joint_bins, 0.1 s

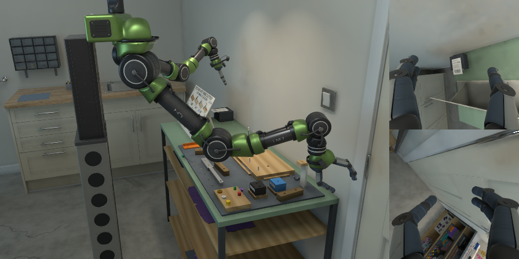R joints 23 38 72 0 -107 0, 724 -493 190, 62 -26 -74, 68 -29 68, 67, tips 0 -42 145, 12 41 146, -12 41 146. L joints 39 62 55 20 -108 29, 713 692 374, 55 44 -71, -17 -77 -61, 126, tips 0 75 145, 12 -74 147, -12 -74 147. Torso joints 691. Base. Camera -30 -1375 778, 24 91 -34, 96 -26 -3

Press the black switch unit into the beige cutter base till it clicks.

128 128 128 128 128 128 136 128 128 128 128 128 128 128 128 128 128 128 128 128 128 128 255 128 128 128 128 128 128 128 128 128 121 128 128 128
